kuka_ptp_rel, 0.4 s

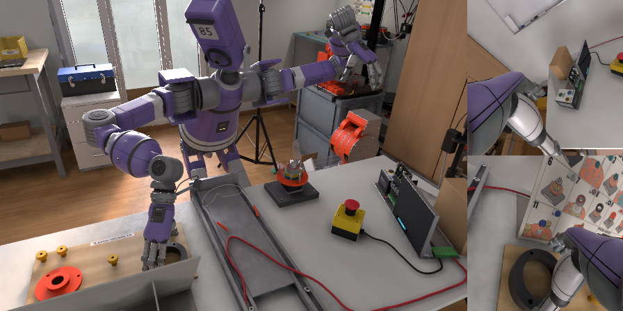R joints 124 68 -96 101 53 -71 75, 584 -383 42, 0 0 -100, 84 -55 0, 96, tips 15 -26 115, 21 115 119, 4 114 121, -12 114 118. L joints 151 82 -61 119 89 -116 51, 380 372 335, 0 0 -100, -94 -34 0, 96, tips 15 12 123, 21 -106 124, 4 -106 125, -13 -107 122. Torso joints 295. Base. Camera 1212 -469 688, -79 35 -50, 41 91 -1

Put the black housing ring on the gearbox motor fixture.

R: PTP_REL {A1 -0.73, A2 -0.06, A3 -0.16, A4 -0.10, A5 -0.59, A6 0.62, A7 0.50}
R: SET_thumb({thumb_x 0.0, thumb_y 3.5, thumb_z 1.6})
R: SET_index({index_x 0.0, index_y -1.2, index_z -0.6})
R: SET_middle({middle_x 0.0, middle_y 0.2, middle_z 1.0})
